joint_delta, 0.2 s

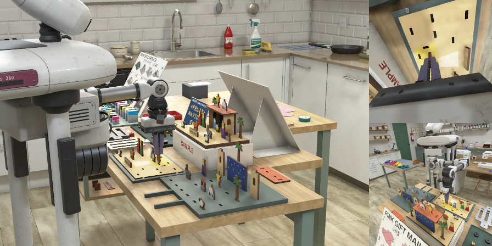R joints -85 99 85 100 81 93 89, 660 289 911, 0 0 -100, -97 24 0, 5. Torso joints 569. Base. Camera -355 -1253 1483, 57 78 -25, 81 -59 -1

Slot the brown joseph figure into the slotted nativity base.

R500497503501503497499495 B500500500
